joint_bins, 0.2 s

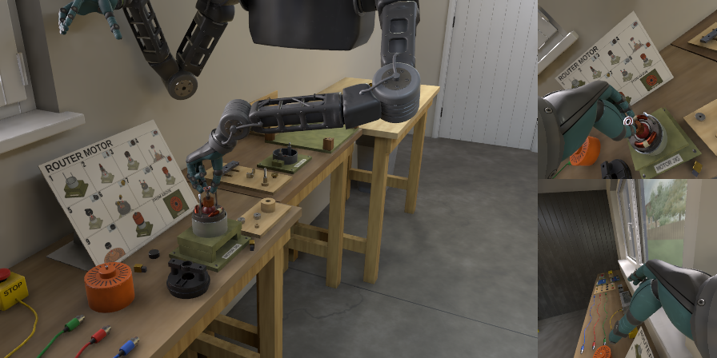R joints 2 27 31 142 45 -80 49, 468 -343 1402, 55 51 -66, 82 -50 29, 96, tips 15 -12 123, 21 106 124, 4 106 125, -13 107 122. L joints 52 21 -85 92 68 -48 -24, 405 -89 1022, 0 1 -100, 0 100 1, 14, tips 15 -31 124, 24 -60 126, 6 -61 126, -10 -44 55. Torso joints 764. Base. Camera 1352 593 1548, -81 -43 -40, -47 88 -1

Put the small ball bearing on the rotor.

128 128 128 128 128 128 128 255 128 128 128 128 128 128 128 128 128 128 128 128 126 129 128 127 128 131 126 1 128 128 128 128 128 128 128 128 128 128 128 128 128 128 128 128
